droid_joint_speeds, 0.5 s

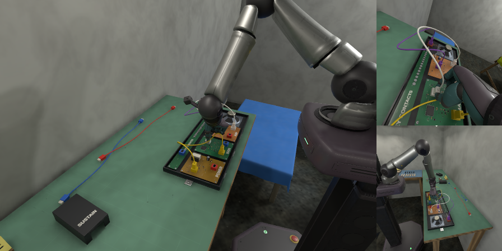R joints 26 60 35 111 96 -69 2, 445 -106 45, 17 -8 -98, -36 -93 1, 2, tips 10 33 123, 17 56 125, 6 45 63, -10 43 56, -22 42 51. Torso joints 799. Base. Camera 362 635 557, 19 -82 -53, -97 -25 4

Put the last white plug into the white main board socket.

[0.00, 0.00, 0.00, -0.01, 0.01, -0.01, -0.01, 0.82, -0.006, -0.092, 0.037, -0.017, 0.098, 0.041, 0.000, -0.002, 0.015, 0.000, -0.007, 0.020, 0.001, -0.004, 0.015, 0.000, 0.000, 0.000, 0.000]
